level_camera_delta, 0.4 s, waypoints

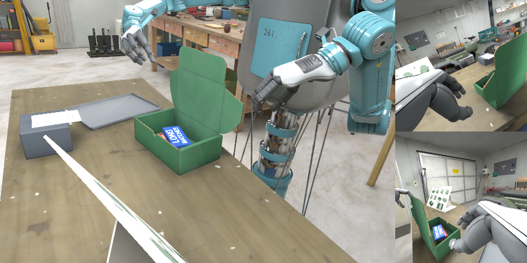R -147 205 871, 60 65 -47, -46 -19 -87, 36, tips 15 22 124, 21 72 125, 4 73 125. L 161 215 548, -30 91 29, 87 14 47, 32, tips 16 -24 124, 21 -70 126, 4 -71 125. Base. Camera 404, 3 46 89, 100 -6 0

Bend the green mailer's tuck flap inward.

R556457465485525467488t501511498i499492498m500495499 L483489520527485508501t500501500i500499500m500499500 B500500500
